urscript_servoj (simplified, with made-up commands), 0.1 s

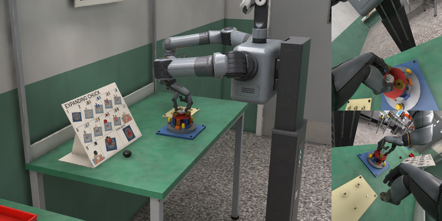R joints 81 58 -84 65 137 -81 -94, 610 -239 172, 0 0 -100, -35 94 0, 28, tips 17 25 123, 26 69 125, 6 70 124, -13 40 66. L joints 78 33 -77 92 120 -81 -88, 443 -36 125, 1 2 -100, 92 40 2, 33, tips 17 -21 124, 26 -70 124, 6 -72 125, -13 -40 65. Torso joints 696. Base. Camera -497 1935 813, 44 -84 -31, -89 -46 0
right: servoj([1.4200, 1.0132, -1.4668, 1.1424, 2.3953, -1.4184, -1.6406])
right: rq_move(180)
right: set_thumb([0.017, 0.025, 0.123])
right: set_index([0.026, 0.069, 0.125])
right: set_middle([0.006, 0.070, 0.124])
right: set_ring([-0.013, 0.040, 0.066])
left: servoj([1.3667, 0.5829, -1.3472, 1.6003, 2.0952, -1.4144, -1.5346])
left: rq_move(167)
left: set_thumb([0.017, -0.021, 0.124])
left: set_index([0.026, -0.070, 0.124])
left: set_middle([0.006, -0.072, 0.125])
left: set_ring([-0.013, -0.040, 0.065])
set_torso([0.696])
set_base([0.000, 0.000, 0.0000])

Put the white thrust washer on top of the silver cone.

right: servoj([1.4202, 1.0149, -1.4669, 1.1451, 2.3954, -1.4174, -1.6399])
right: set_thumb([0.018, 0.025, 0.123])
right: set_middle([0.006, 0.070, 0.125])
right: set_ring([-0.013, 0.040, 0.067])
left: servoj([1.3775, 0.5927, -1.3327, 1.6133, 2.1066, -1.4261, -1.5212])
left: rq_move(161)
left: set_thumb([0.017, -0.022, 0.123])
left: set_index([0.027, -0.075, 0.124])
left: set_middle([0.006, -0.071, 0.125])
left: set_ring([-0.013, -0.040, 0.066])
set_base([0.000, 0.000, -0.0001])
